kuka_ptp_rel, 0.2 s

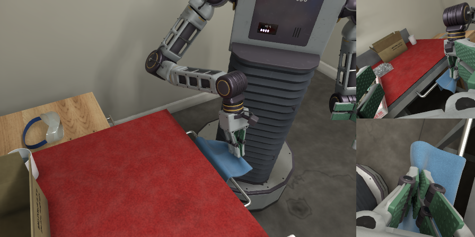R joints 22 34 -43 123 -143 89 11, 467 -67 742, 27 26 -93, 70 -71 1, 4. L joints 10 10 14 115 94 -91 118, 515 168 970, 21 -97 -9, -97 -20 -15, 112. Torso joints 238. Camera 1093 -110 1412, -72 -19 -67, -28 96 2

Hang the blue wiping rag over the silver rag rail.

R: PTP_REL {A1 1.09, A2 -0.13, A3 1.95, A4 0.10, A5 1.97, A6 1.96, A7 -0.83}
R: GRIP(0.0)
